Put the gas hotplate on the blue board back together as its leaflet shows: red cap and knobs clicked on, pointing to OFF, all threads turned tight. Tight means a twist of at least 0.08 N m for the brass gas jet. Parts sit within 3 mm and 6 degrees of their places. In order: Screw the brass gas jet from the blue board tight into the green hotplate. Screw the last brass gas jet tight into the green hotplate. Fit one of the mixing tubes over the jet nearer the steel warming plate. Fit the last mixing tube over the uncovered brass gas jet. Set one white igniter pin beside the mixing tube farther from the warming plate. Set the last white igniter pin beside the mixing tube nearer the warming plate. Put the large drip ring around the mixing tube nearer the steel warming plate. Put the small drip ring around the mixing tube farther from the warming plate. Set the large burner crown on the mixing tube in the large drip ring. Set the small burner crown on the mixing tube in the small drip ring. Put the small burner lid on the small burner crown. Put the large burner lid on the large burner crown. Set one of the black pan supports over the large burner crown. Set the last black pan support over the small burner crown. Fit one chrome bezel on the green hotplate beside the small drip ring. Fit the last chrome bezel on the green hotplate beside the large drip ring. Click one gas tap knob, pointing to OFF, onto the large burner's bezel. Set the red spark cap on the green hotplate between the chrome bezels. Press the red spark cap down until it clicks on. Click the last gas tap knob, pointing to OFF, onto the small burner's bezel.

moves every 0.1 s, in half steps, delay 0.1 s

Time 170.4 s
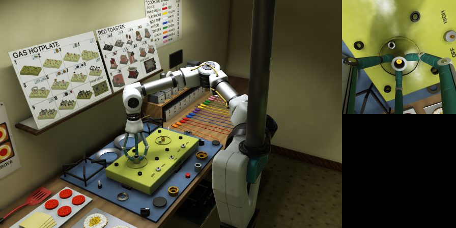C526 R458704552500600500505500400027t500481699i517511699m482510699e541614578

Rt500499500i501500500m499500500
Rt500499500i501500500m499501500
Rt500498500i502501500m498501500
Rt500498500i502501500m498501500
Rt500495500i504502500m496502500
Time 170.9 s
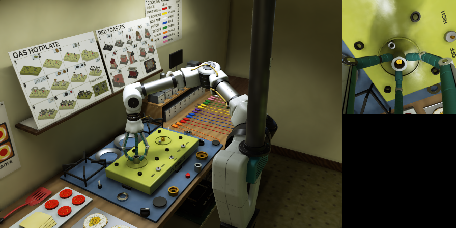C526 R458704553500600500505500400032t500479699i519512699m480511700e542614578

Rt500495500m497502500
hold
hold
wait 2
R508474496t500498500i502501500m499501500
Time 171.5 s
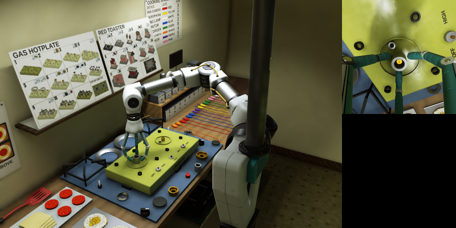C526 R458704553500600500505500400041t500473699i523513699m477513700e542614578

R521456498
R557452498t500499500
R598468499e591488524
R625484502e614496528
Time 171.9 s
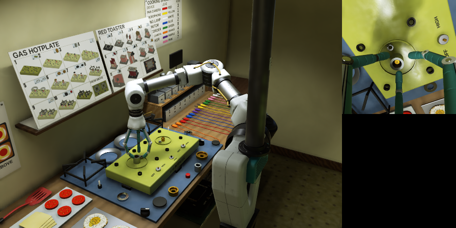C526 R464698553500600501505501400044t500472699i525514699m476514700e548612580

R641494503
R644496502
R645498501
R644498500
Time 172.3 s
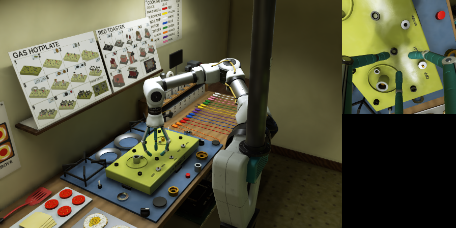C526 R486698554499600501505501400044t500472699i525514699m476514700e569613584

R644496500
R644498500
R644498500
R644498500
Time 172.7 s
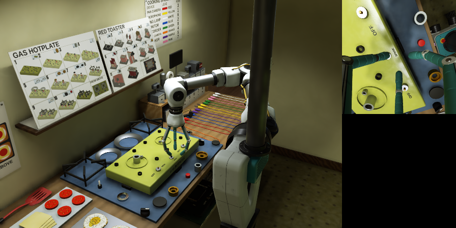C526 R506698554499600500505501400044t500472699i525514699m476514700e586618585

R639504499
R610534499
R574566498
R538576497
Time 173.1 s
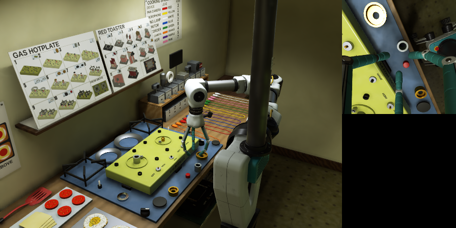C526 R527702555499600500505500400044t500472699i525514699m476514700e612631580

R516566499
R505540496
R502520497
hold
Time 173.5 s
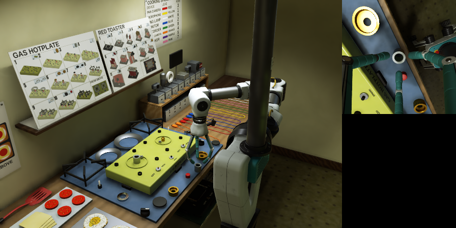C526 R530710555500600500505500400044t500472699i525514699m476514700e614633579

hold
hold
hold
R499514497
R499532497
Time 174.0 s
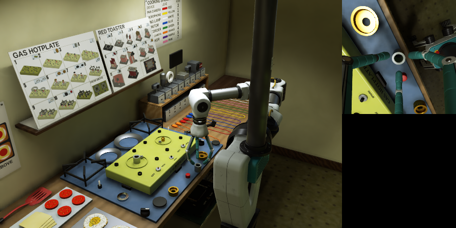C526 R530711555500600500505500400044t500472699i525514699m476514700e614634579

R499542497
R499540497
R499526497
hold
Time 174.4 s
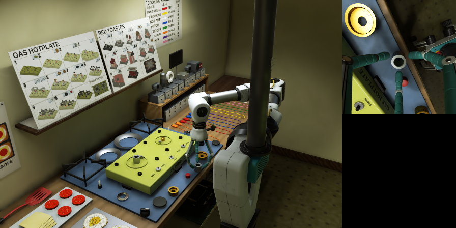C526 R529717555500600500505500400044t500472699i525514699m476514700e614634579

hold
Rt500503500i498499500m503498500
Rt500505500i496498500m505497500
Rt500505500
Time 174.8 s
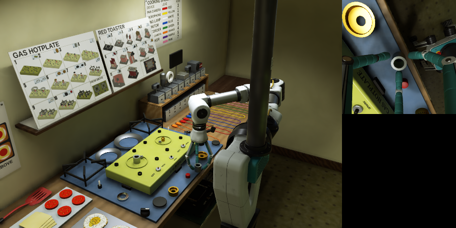C526 R529718555500600500505500400039t500475699i523513699m478512700e613634579

Rt500505500i496498500m505497500
Rt500505500i496498500m505497500
Rt500505500i496498500m505497500
Rt500499500i496498500m500500499
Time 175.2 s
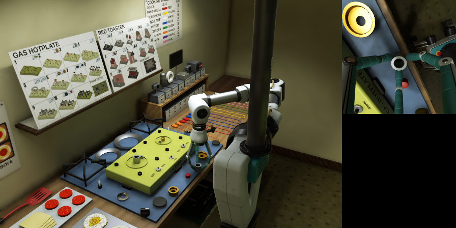C526 R529718555500600500505500400029t500480700i518511699m482510700e613634579

Rt500501500i499499500m502498499
Rt500506498i495496498m508495497
Rt500508498i494496498m510495498
hold
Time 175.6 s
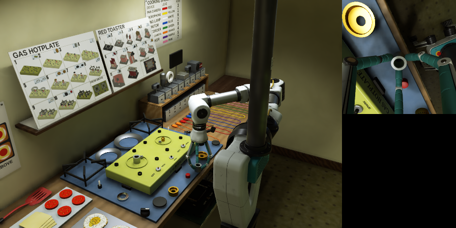C526 R529718555500600500505500400027t500480699i518510699m483510699e613634579

Ri493497498m508495498
hold
Rm507494497
hold
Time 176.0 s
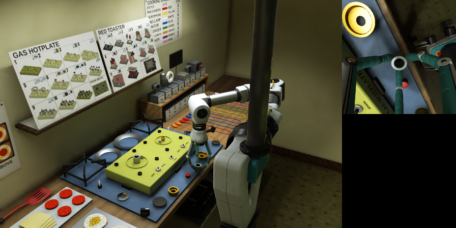C526 R529718555500600500505500400027t500480699i518510699m483510700e613634579

hold
R499472497
R497442501
R488406511
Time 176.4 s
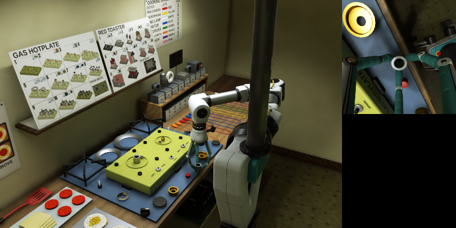C526 R529715555500600500505500400027t500480699i517511699m483510700e614634579

R475386526
R453390547
R433408568t500507498i492495497m510494497e451458515
R416438586t500508498i491494497m511493497e440456520
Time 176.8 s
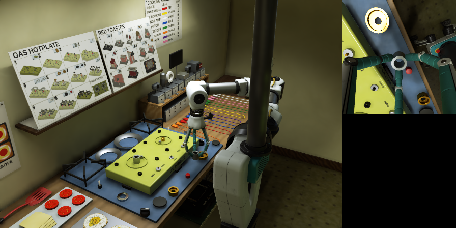C526 R524699561500600500505500400027t500480699i517511699m483510700e610630581

R408462597m511493496e429454519
R402480603500500500500e421462519
R401490604t500507498i492495497m509494497e418464516
R401496604t500506499i493496498m507495498
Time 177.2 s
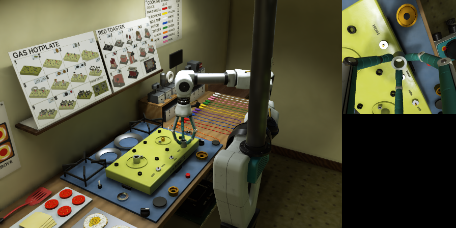C526 R511695575501600499505499400026t500480699i517510699m484510700e600624583

R401498604t500507498m508494497
R404496604t500508498i491495497m510494497
R410498596t500509497i490495497m511493496
R429504575
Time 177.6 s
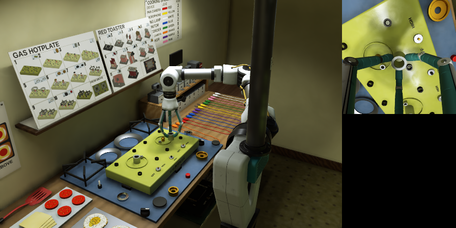C526 R495695591501600499505499400027t500480699i517510699m483510700e586620585

R451512549
R476510525t500508498i490494497
R490506510t500505499i494496498m508495498
hold
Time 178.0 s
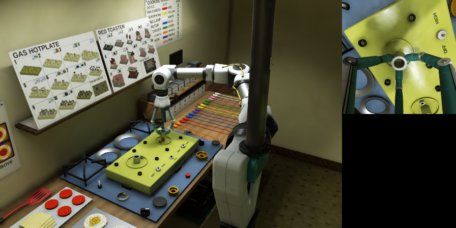C526 R488697600501600499505499400027t500481699i517510699m483510700e575619586

hold
Rm508494497
R501496496
hold
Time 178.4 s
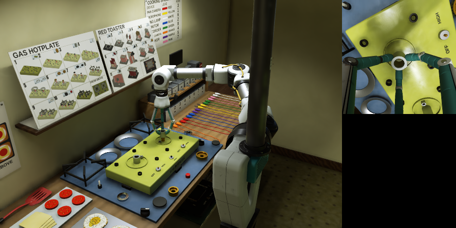C526 R487697600500600500505500400027t500480699i517510699m483510700e575619586

hold
hold
R501494496
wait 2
R501504496499500502500
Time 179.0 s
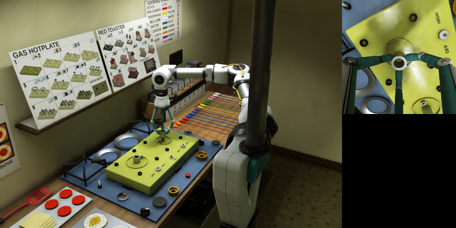C526 R487697600500600500505500400027t500480699i517510699m483509700e575619586

R503512495
R503522495
R502524497499500502500e504506501
R501528496
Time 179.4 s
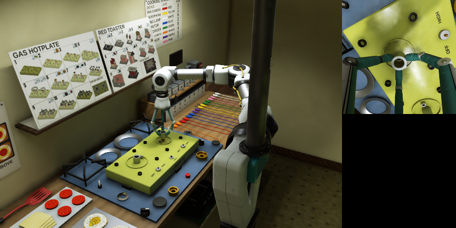C526 R488700600500600499505499400027t500480699i517510699m483509700e576620586

R499528497
hold
R501510498
hold
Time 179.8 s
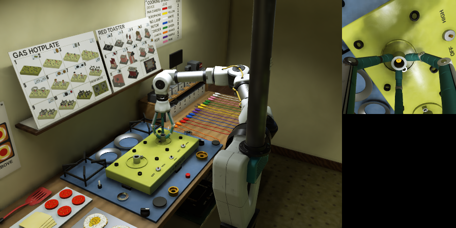C526 R487703600499600499505499400027t500480699i517510699m483509700e576621586

R502500497
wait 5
R499498497
hold
hold
Rt500503499i497498499m504498499
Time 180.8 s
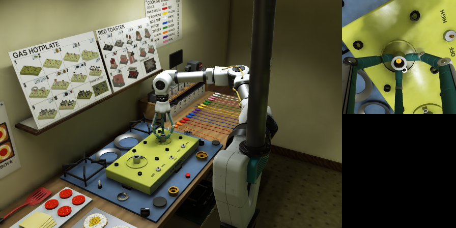C526 R487704600499600499505499400027t500480699i517510699m483509700e576621586

Rt500501500i499500500m500500501
Rt500499500i501500500m499500500
Rt500498500i501501500m499500500
Rt500497500i502501500m498501499
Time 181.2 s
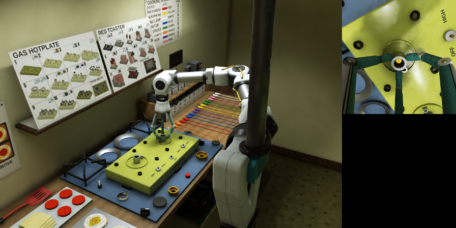C526 R487704600499600499505499400031t500478699i519511699m481510700e576621586

R501498498t500497500i503501500
Rt500496500i504502500m495503500
Rt500497500m496503500
Rt500498500m497502500
hold
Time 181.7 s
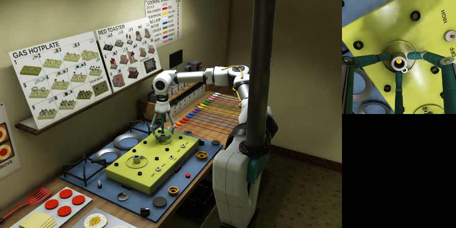C526 R487704600499600499505499400041t500473700i523513699m476514700e576621586

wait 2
R503474509502498501500
R506454526502494501500
R511452566502488501500
R515466601500482500500
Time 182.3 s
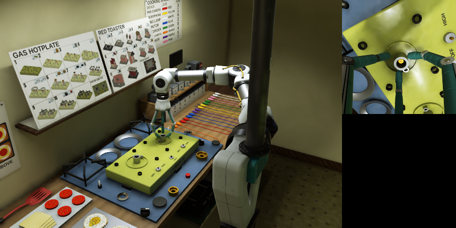C526 R488699604499600499508500400041t500473700i523513699m476514700e576620586

R519484630501480498500
R520494643501476498500t500503500i498499500m503498500
R522496647501476498500t500509500i493496500m508495500
R522500644503476499500t500502499i497498499m504498499
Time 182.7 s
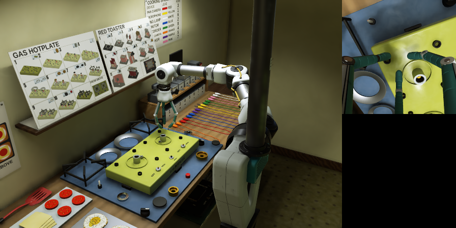C526 R490698622499600499518499402037t500475700i522513699m478513700e573621586

R520520633503478499500t500506498i491495498m509495497
R516542613503480499500t500504500i497498500m504498500
R513556577t500502501
R508554542t500502501i499500501
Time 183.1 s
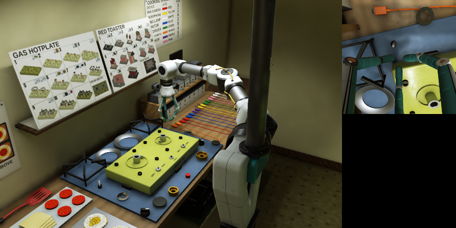C526 R493703644500600498530498405021t500482699i515509699m486508699e561626585

R504536515t500503499i496498499m504498499
R503518502t500502500i499500500m501500500
Rm499500500
hold
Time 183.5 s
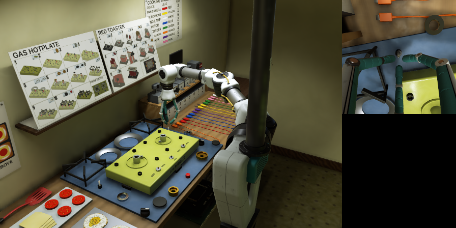C526 R494708647500600499531499405018t500484699i513508699m487508699e560628585

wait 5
R502494494
hold
hold
hold
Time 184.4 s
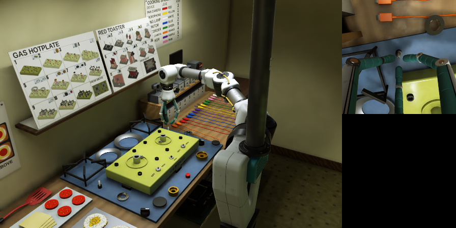C526 R494708647500600499531499405019t500484699i514508699m486508699e560628585

hold
R502518497
R501538498
R503552499e485524497
R501548498e488522496
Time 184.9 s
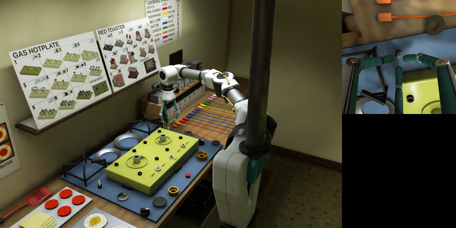C526 R494711647500600499531499405019t500484699i514508699m486508699e559630586

R502530497
R502514494
hold
Rt500502500i499499500m502499500
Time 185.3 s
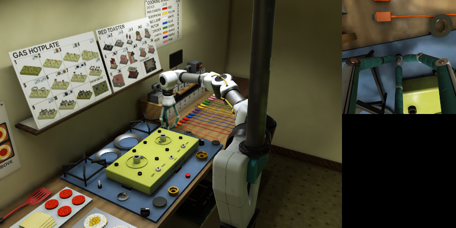C526 R494717647500600499531499405019t500484699i514508699m486508699e559631586

Rt500505500i497498500m504498500
Rm504498500
Rt500505500i497498500m504498500
Rt500505500i497498500m504498500
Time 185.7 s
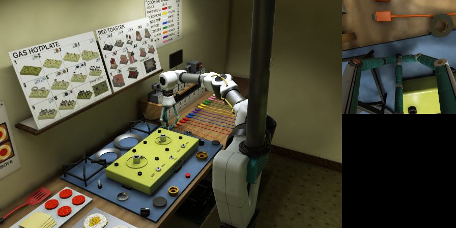C526 R494717647500600499531499405012t500489699i511507699m489506699e559631586

Rt500505500i497498500m504498500
Rt500505500i497498500m504498500
Rt500501499i499499499m502499499
Rt500505498i494496498m507496497
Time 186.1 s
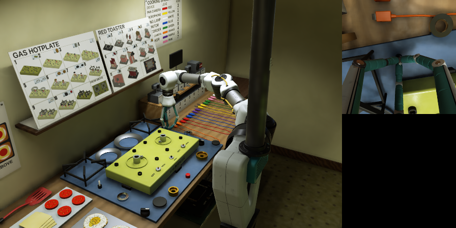C526 R494717647500600499531499405004t500494700i509505700m493504700e559631586

Ri493496497
hold
hold
R502472497
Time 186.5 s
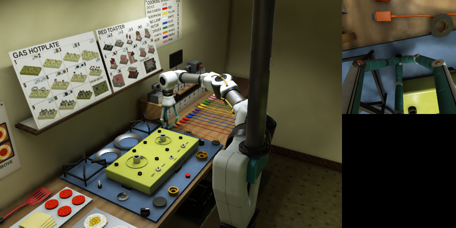C526 R494717647500600499531499405003t500494699i509505699m493504699e559631586

R501444496
R500406493
R500382486502498501500
R496372468
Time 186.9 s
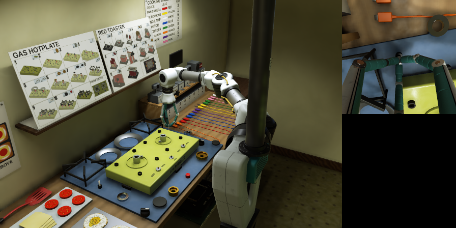C526 R494711647500600499531499405003t500494699i508505699m493504699e560629585

R491374445501496498500
R486394418501494498500
R481416394501492498500
R478446378500492500500
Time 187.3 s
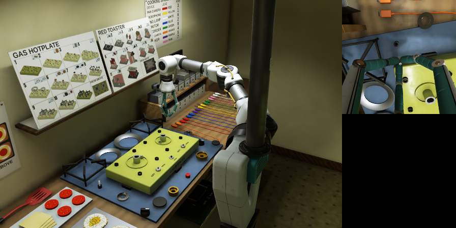C526 R492690639500600501533501406003t500494699i508505699m493504699e566618585

R476468366498492499500
R473484363498490499500
R473494360498490499500e520490499
R473500360497490501500
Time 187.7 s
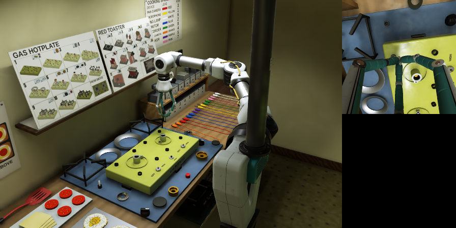C526 R488686619500600501538501407003t500494699i508505699m493504699e572616585

R476510362497490501500
R478536380
R483560405498494499500
R489568442
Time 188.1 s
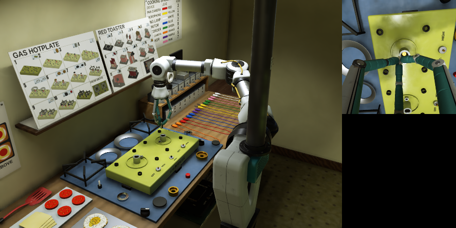C526 R484688599500600501542500409003t500494699i508505699m493504699e572616585

R496560468
R499536487499498502500
R500518493
hold
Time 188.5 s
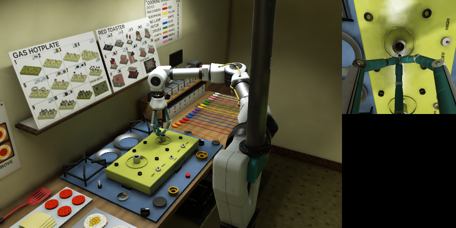C526 R483697594501600500543500410003t500494699i508505699m493504699e572618585

hold
hold
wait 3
R500500500498500496500
R498502499494500491500
